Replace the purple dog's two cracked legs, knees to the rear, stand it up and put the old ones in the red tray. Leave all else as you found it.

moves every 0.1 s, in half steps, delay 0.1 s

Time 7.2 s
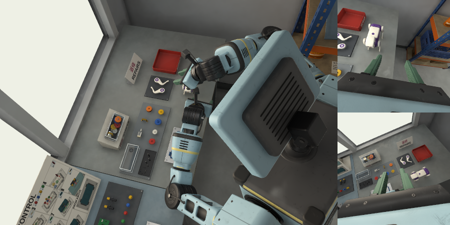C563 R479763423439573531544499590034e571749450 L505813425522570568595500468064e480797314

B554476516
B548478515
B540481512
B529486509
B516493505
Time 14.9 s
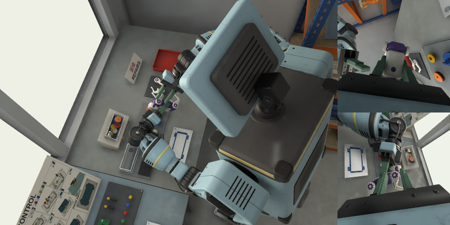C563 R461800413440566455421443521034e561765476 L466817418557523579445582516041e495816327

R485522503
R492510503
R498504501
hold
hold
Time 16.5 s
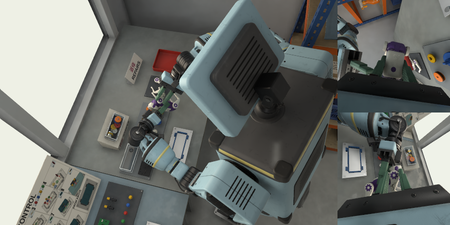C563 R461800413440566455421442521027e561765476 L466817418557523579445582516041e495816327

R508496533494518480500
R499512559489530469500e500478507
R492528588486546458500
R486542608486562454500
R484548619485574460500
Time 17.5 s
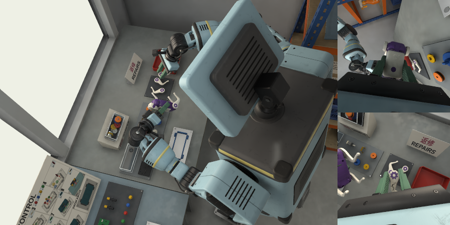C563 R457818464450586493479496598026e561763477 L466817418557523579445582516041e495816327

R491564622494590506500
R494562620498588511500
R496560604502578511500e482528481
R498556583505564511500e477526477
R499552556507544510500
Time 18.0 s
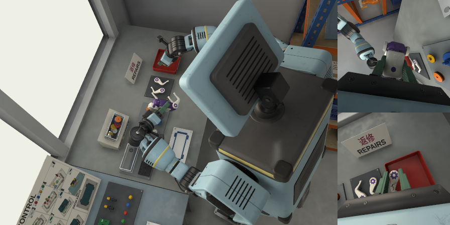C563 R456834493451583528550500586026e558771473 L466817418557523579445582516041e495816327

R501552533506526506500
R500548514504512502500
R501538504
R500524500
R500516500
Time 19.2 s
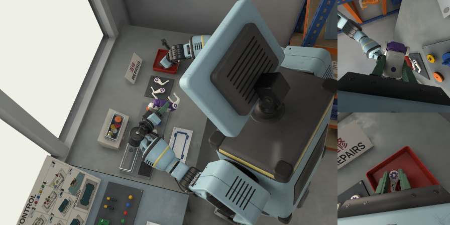C563 R456845498453580536561500579026e555777468 L466817418557523579445582516041e495816327

hold
R500500500500500500512
hold
hold
hold
hold
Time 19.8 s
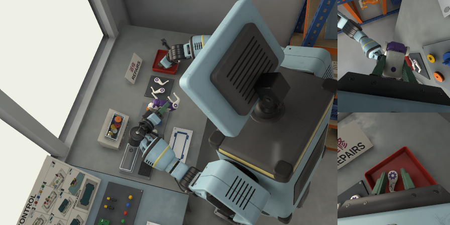C563 R456845498453580536561500579038e555777468 L466817418557523579445582516041e495816327

R499496498
R498490497
R498476497
R498466494500498500500
R493466478501494502500
R484472458502488503500
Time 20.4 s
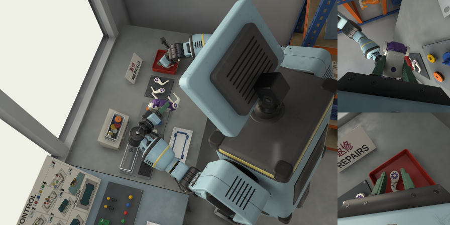C563 R455840497452580536560500580038e556774470 L466817418557523579445582516041e495816327

R477482426501488502500
R474492401500488500500
R478500399499492498500
R487500417498498497500
R495500446
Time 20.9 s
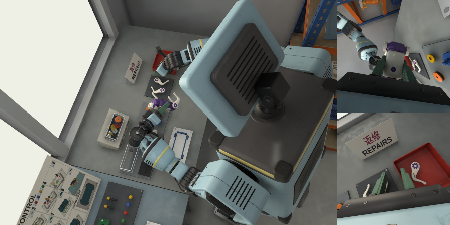C563 R450837476449580532552500585038e553776467 L466817418557523579445582516041e495816327

R498502475
R499502491
hold
hold
hold
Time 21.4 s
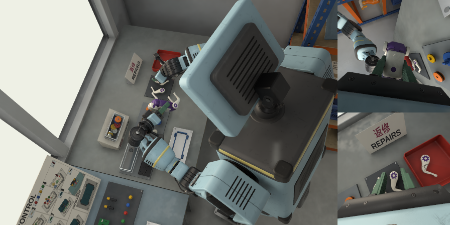C563 R449837470450581531552500585038e552777466 L466817418557523579445582516041e495816327

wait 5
R497506499500496500500
R496514498500492500500
R495522496498490501500
R496526498498492501500
R499524498e497502495
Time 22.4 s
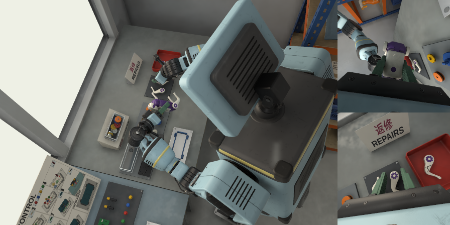C563 R448841470448581528547501588038e552778465 L466817418557523579445582516041e495816327

R499518498
hold
hold
R500500500
hold
R500500500500500500462
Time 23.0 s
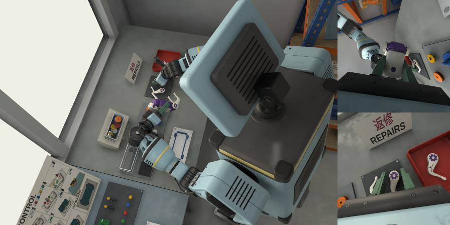C563 R448843470447580527547501588038e551778465 L466817418557523579445582516041e495816327

hold
hold
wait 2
R500494500
R500488500
R502478499500498500500
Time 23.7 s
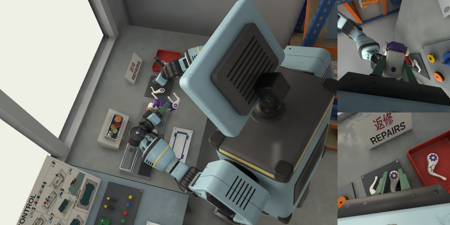C563 R448842469447580527547501588026e551778465 L466817418557523579445582516041e495816327

R502468496502494499500
R507454486503484498500
R511444471505468497500
R518434452507448496500
R524428435511430495500
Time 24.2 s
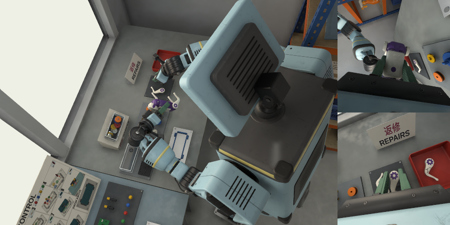C563 R450831465445581521531497595026e556771471 L466817418557523579445582516041e495816327

R527424422516418499500
R528424413518412502500e526444531
R528430409522412507500e518446524
R525434406522412511500
R525438401522412519500
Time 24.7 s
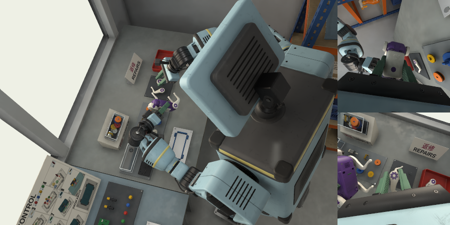C563 R457812443439579490458479588026e562758478 L466817418557523579445582516041e495816327

R522442401523414523500
R519452403521420527500
R512460407519428531500
R504478427515444529500
R497494449510460522500
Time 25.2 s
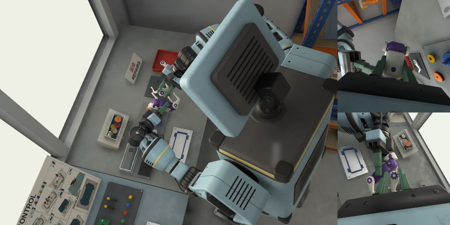C563 R462800420439571464421453539026e562754479 L466817418557523579445582516041e495816327

R493508471505476514500e487506495
R489512488
R492510498499498503500
R496508501
R498504501500500500500
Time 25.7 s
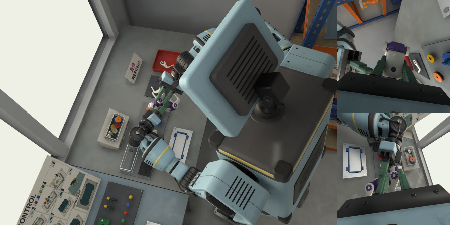C563 R460801413440565455421442521026e560756478 L466817418557523579445582516041e495816327

hold
hold
hold
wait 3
R498502501501498497500
R497504499
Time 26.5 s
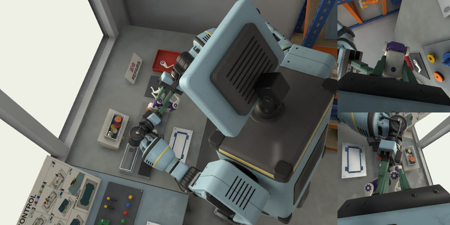C563 R460801413440566454421442521026e559756478 L466817418557523579445582516041e495816327

R497504499
R497506499502500499500
hold
R497504502
R497506502
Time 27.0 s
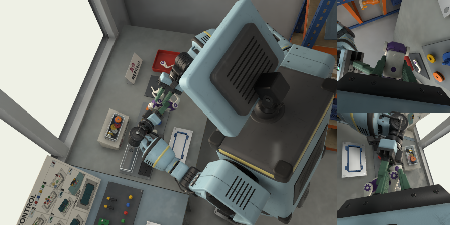C563 R459802413441567455420443520026e558756477 L466817418557523579445582516041e495816327

R496508501
R496508501
R494508502
hold
hold
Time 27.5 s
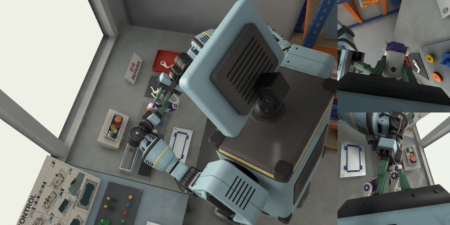C563 R458803413441567454420443520026e558757477 L466818418557523579445582515041e495816327

hold
R503500501
R506494498
R506492498
R505494497
hold
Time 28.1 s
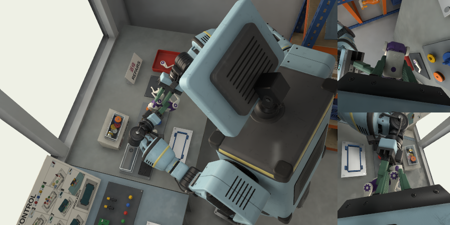C563 R459802413441567455420443520026e558756477 L466817418557523579445582516041e495816327

R499502498 L500500500
R497504499
R497504499
R497506502
R495508503
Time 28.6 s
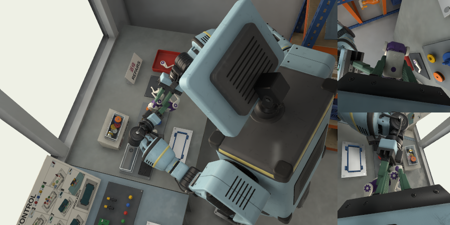C563 R459803413441567455420443520026e558757477 L466817418557523579445582516041e495816327

R496508501
R496506501
hold
hold
hold
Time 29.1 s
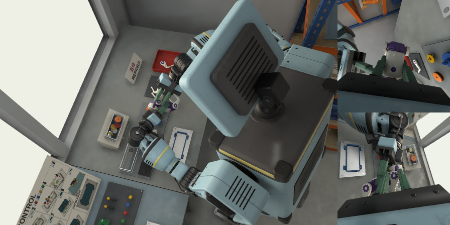C563 R458804413441567454420443520026e557757477 L466817418557523579445582516041e495816327

R497506502
R494510502
R491514504
R490516507
R488518508
R488520508
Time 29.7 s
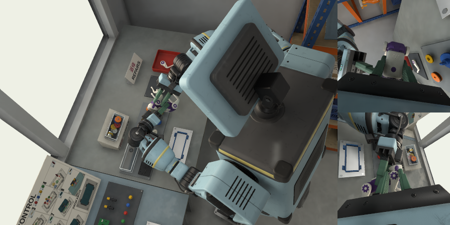C563 R457805413441566454420443519026e557759476 L465818418557523579446583515041e495816327

hold
R494512506
R501504504
R506498501
R509494499
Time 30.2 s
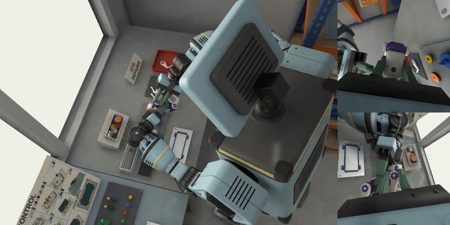C563 R457805413441566454420443520026e557758476 L466818418557523579446583515041e495816327

R508492497
hold
R503498498
hold
L497502499500500500500
hold
R503498498499500498510
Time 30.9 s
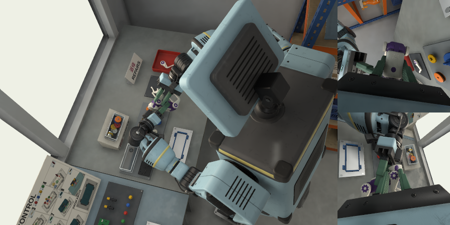C563 R458804413440567455421442520026e558758477 L467817418557522579445582517041e495816327

R503498498499500498508
hold
hold
hold
R506492501 L500498500
R513484501 L503496501
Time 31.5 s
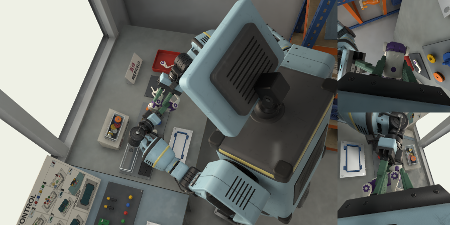C563 R459803413441567455420443520034e558757477 L466817418557523579445582517041e495816327

R518472502499502498500
R521466503496504498500e518476512
R517464510490514492500 L500502500503502505500
R508470516483526485500 L500502500506504513500
R497478524474542479500 L499504498511508527500
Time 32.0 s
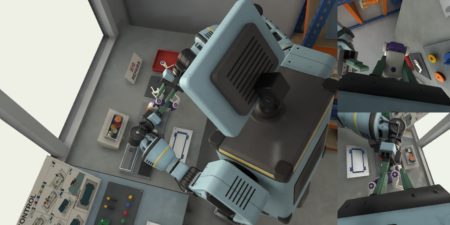C563 R463796414440567455420446526034e562753479 L467817418557523579444581518041e495816327

R489484529467556472500 L499504498517512544500
R486488533459566468500 L497506499524518561500
R487488535454572468500 L497506502530522574500
R490490536454574471500 L495504503533524581500e488500486
R489492534454574471500 L494504502534526583500
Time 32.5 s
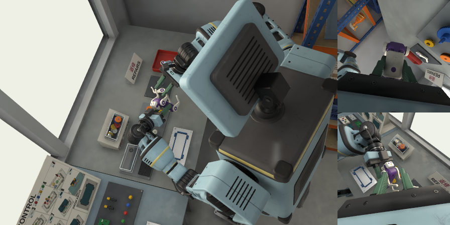C563 R461792422437569465438482577034e563753480 L466818418555533577419544539041e492816324

R492494532452574472500e497502499 L492500503536526585500
R493498529453576474500e496502498 L489498502533526584500
R495500528453578476500e498508497 L488498503531526585500
R496500527451578478500 L487494506531526585500
R498506526451578478500 L486494507527526583500
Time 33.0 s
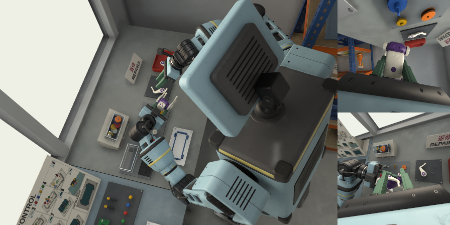C563 R459791431434573480511535593034e563755479 L463818420540547579433456560041e487816318

R500506524450580480500 L483492507526524584500
R501508523453580484500 L480488506522522586500e488500479
R503512522454580485500 L480488506519522586500e488498479
R503514519452582486500 L480484509514522585500e482494481
R504516517451584488500 L475482510509520585500
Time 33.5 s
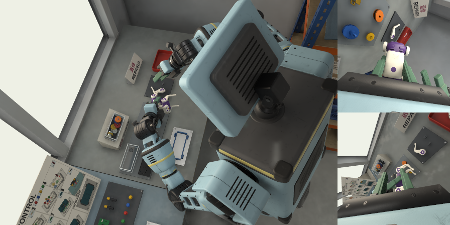C563 R459792437437577492566559546034e562760478 L459816422520552583493416554041e484815313

R505520514453584491500e490524490 L475482510505518586500
R505522511456582491500 L474482508501518584500
R501524504461572493500 L477482508497514574500
R493524500469560494500 L480484506494510559500
R489522495481542496500 L488488503495506539500
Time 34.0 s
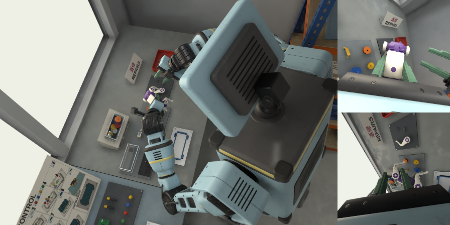C563 R460798440442581504576555465034e559767474 L452812424492554584562436546041e477812309

R488518493487524499500 L491492501497504524500
R490512492496510501500
R493506497500504500500
R496502498500500500500 L500500500500500500500
hold
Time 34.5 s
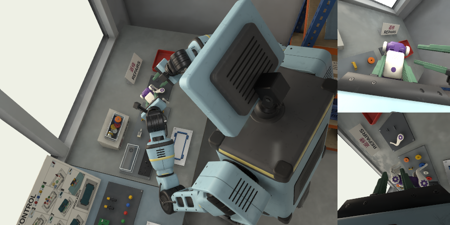C563 R457802439445583508566549444034e555771471 L450810425484553583575452545041e475811309

hold
L500500500
hold
R497500495
R492502491
R485504488503498501500
R481506486
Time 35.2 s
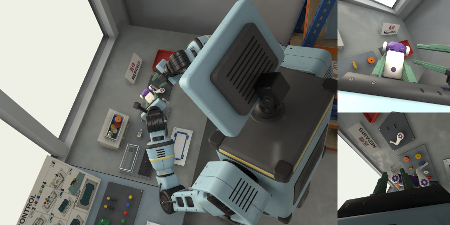C563 R456802438444583507566549444034e553771470 L450810425484553583575452545041e475811309

R478508486
R478510486
R485510488
R490506492
hold
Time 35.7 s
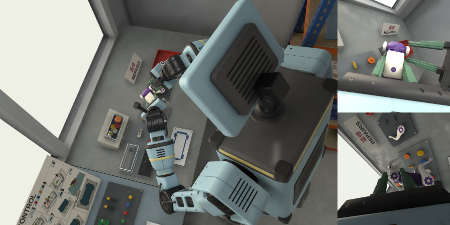C563 R451804434444583508567550445034e549772466 L450810425484553583575452545041e475811309

hold
R500500500
hold
R500500500500500500466
hold
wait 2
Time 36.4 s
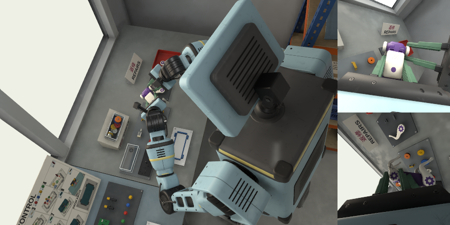C563 R450804434444583508567550445026e549772466 L450810425484553583575452545041e475811309

hold
R504498502
R512494507
R521488513e518488517
R527484518
R526484521502496499500
R525490526504494495500
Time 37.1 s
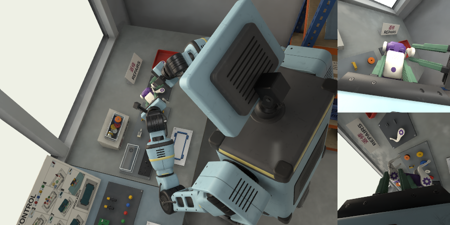C563 R455802437444583508567550445026e553770470 L450810425484553583575452545041e475811309

R521498539508486490500
R519510553514476485500
R516526566521464481500
R513538576525454480500
R510544583528446481500
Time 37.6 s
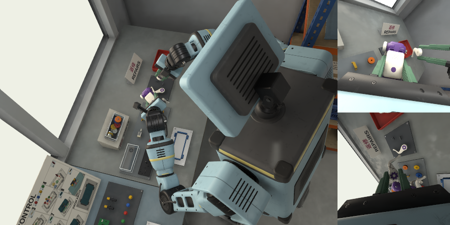C563 R460805450453588508583547468026e558766474 L450810425484553583575452545041e475811309

R511548587530442484500
R510548590534438489500
R513550590536436493500
R513552590539436498500e526496514
R514554592542434501500
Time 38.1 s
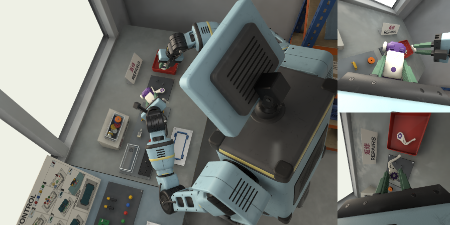C563 R462816471459591510589538524026e562765476 L450810425484553583575452545041e475811309

R514556592547434502500
R514556589551436504500
R513554580551444504500
R510550565547454505500
R508548543534468504500
